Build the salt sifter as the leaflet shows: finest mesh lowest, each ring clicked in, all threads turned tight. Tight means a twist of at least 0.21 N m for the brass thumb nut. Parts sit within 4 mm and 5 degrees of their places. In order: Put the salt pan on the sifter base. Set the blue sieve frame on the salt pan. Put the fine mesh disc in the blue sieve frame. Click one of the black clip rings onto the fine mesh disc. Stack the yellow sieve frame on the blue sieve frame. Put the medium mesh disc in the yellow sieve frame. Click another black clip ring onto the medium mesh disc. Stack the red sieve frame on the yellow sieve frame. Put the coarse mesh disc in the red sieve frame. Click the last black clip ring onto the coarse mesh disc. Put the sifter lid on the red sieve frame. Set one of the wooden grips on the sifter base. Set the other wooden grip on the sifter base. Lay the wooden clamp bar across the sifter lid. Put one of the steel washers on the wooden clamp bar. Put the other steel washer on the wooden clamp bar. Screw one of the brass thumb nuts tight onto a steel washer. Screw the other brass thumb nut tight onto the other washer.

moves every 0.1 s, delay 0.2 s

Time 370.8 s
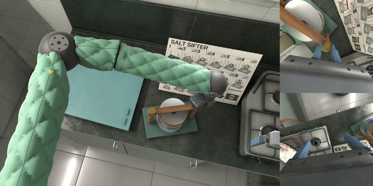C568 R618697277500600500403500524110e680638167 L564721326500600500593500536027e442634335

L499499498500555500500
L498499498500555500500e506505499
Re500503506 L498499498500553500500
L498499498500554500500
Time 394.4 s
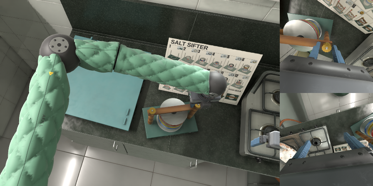C568 R618697277500600500403500524110e680639168 L564722326500600500600500504040e441636335

L499482498
L498470496
L496463491
L493460480
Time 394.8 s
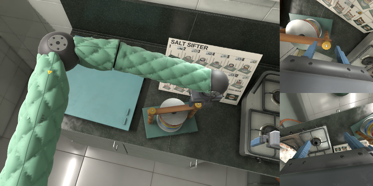C568 R618698277500600500403500524110e680639167 L564715326500600500600500504060e441631335

L491463469e499481498
L491468468e500482498
L492473472e501486498
L493481480
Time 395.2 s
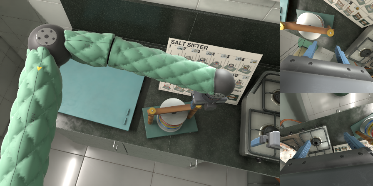C568 R618697277500600500403500524110e680638167 L561700315500600500600500504060e438622334

L495488488
L497494494
hold
hold
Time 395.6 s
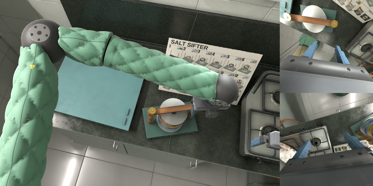C568 R618697277500600500403500524110e680639168 L560694309500600500600500504060e437619334

hold
hold
hold
hold
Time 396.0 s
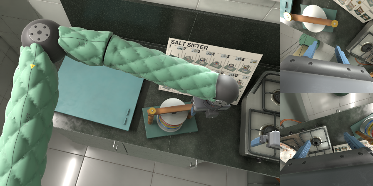C568 R618697277500600500403500524110e680639168 L560695309500600500600500504060e437619334

hold
hold
hold
hold
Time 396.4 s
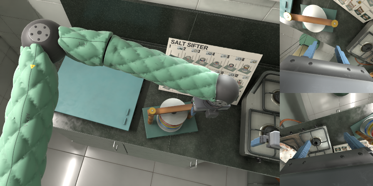C568 R618697277500600500403500524110e680639168 L560695309500600500600500504060e437619334

done
